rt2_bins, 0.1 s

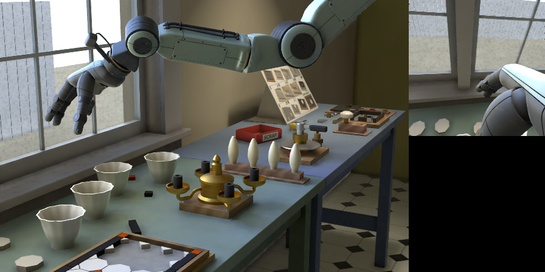R 893 22 1090, 43 24 -87, 49 -87 0, 115, tips 19 -13 148, 31 125 149, 8 126 150, -13 48 79. Base. Camera 712 1388 1377, -9 -97 -23, -100 10 0

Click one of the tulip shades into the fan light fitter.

0 128 128 118 128 128 128 0 128 128 128 128 128 128 128 128 128 128 128 128 128 128 128
